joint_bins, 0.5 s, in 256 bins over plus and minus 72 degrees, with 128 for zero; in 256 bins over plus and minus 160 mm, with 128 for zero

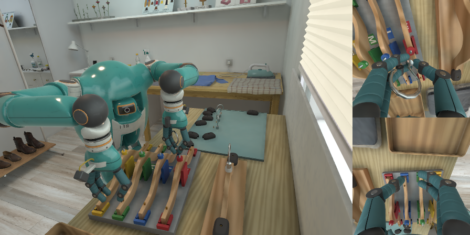R joints 105 74 -74 79 -80 93 0, 570 -345 174, 0 1 -100, -88 -47 0, 27, tips 0 -22 146, 12 21 147, -12 22 147. L joints 116 18 -67 56 -90 98 71, 547 -81 173, 1 1 -100, 99 14 1, 2, tips 0 11 145, 12 -11 146, -12 -5 145. Torso joints 425. Base. Camera 1004 -512 563, -66 63 -40, 71 70 -7

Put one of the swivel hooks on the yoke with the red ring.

128 128 128 128 128 128 128 54 128 128 128 128 128 128 128 128 128 126 130 129 128 129 127 131 0 128 128 128 128 128 128 128 128 128 128 128 128 128
